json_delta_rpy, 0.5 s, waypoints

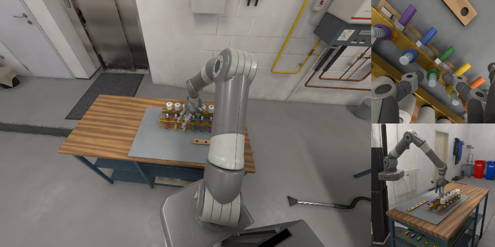R 614 -179 101, 0 -2 -100, -21 98 -2, 37, tips 0 -31 176, 30 111 168, 0 29 178, -30 112 168. Base. Head -22 51. Camera 11 127 861, 59 -24 -77, -38 -92 0

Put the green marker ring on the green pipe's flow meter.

{"arm": {"position": {"x": -1.3, "y": 0.8, "z": 61.0}, "grip": 0.25, "thumb": {"thumb_x": 0.0, "thumb_y": -0.8, "thumb_z": -0.1}, "index": {"index_x": 0.0, "index_y": 13.5, "index_z": -10.3}, "middle": {"middle_x": 0.0, "middle_y": 0.6, "middle_z": -0.1}, "ring": {"ring_x": 0.0, "ring_y": 12.7, "ring_z": -10.9}}, "base": {"forward": 0.2, "left": -0.1, "turn_left": 0.0}}
